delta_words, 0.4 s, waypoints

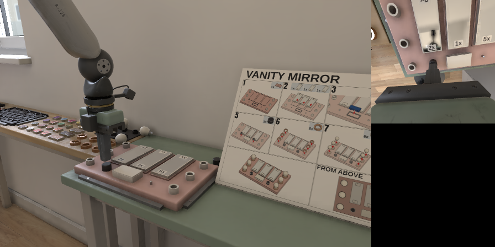R -205 280 630, 0 100 0, 81 0 -58, 0. Base. Camera 1061, 0 30 95, 100 1 0

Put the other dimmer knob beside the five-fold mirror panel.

R right 56 up 29 away 14 cw 11 tipright 2 open 34 B500500500
